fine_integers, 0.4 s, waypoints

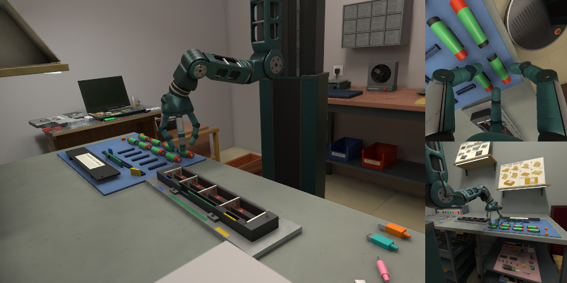R 350 -137 898, 0 0 -100, -33 94 0, 52, tips 0 -34 152, 30 17 152, -30 17 152. Base. Camera 943 507 1161, -72 -63 -29, -64 77 -8
34960,-13710,89831,5228,-30962,-72,5203,0,-3430,15230,2981,1721,15219,-2965,1712,15245,0,0,0

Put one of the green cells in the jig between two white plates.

34980,-13728,88570,5293,-30974,-39,4590,0,-2930,15230,2531,1471,15219,-2515,1462,15245,-1,0,1
